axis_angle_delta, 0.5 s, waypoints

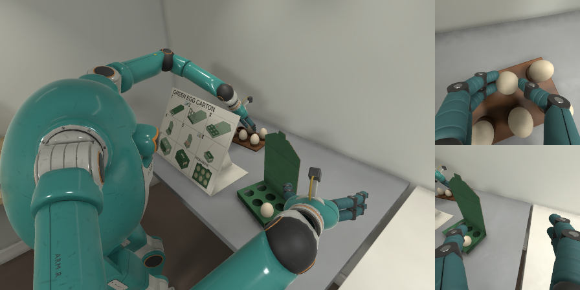R 506 -362 254, 71 60 -37, 68 -72 15, 126, tips 0 -75 145, 12 74 147, -12 74 146. L 619 305 58, 54 9 -84, 16 -99 0, 29, tips 0 24 145, 12 -21 146, -12 -23 147. Base. Camera 204 -693 644, 20 82 -54, 96 -27 -6

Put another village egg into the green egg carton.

right position: 0.0 0.0 0.0; rotation: -0.08 0.27 -0.96 0.2; thumb: 0.0 -0.1 0.0; index: 0.0 0.0 0.0; middle: 0.0 0.0 0.0
left position: -1.3 -5.9 8.2; rotation: 0.13 0.25 -0.96 0.8; gripper: 1.4; thumb: 0.0 -1.0 -0.3; index: 0.0 0.7 -0.2; middle: 0.0 1.0 -0.3
base: 0.0 0.0 0.0
